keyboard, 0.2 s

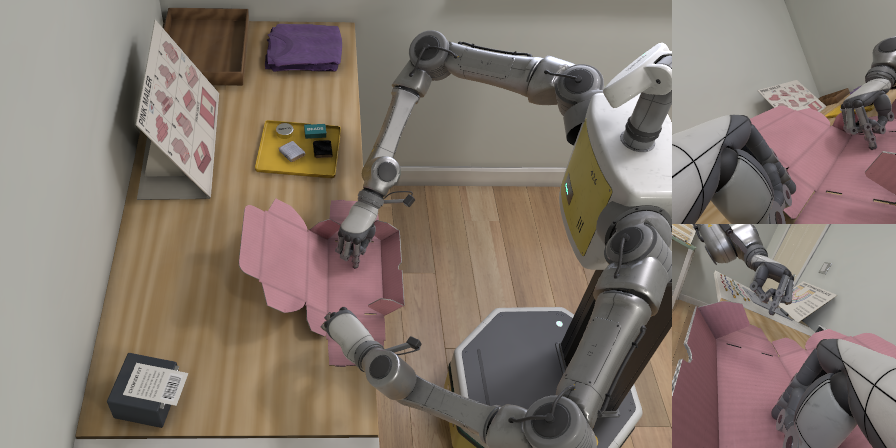R 90 1497 1148, -9 94 -34, -53 -33 -78, 0, tips 22 47 87, 19 50 134, 7 47 80, -11 44 72. L 55 1435 927, -15 83 54, 65 49 -58, 0, tips 22 -48 87, 19 -52 134, 7 -47 81, -11 -44 71. Base. Camera 2292, 2 76 65, 100 -3 0

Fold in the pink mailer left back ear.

R> index 0 -2 -1 L> a33 f14 s16 q9 l5
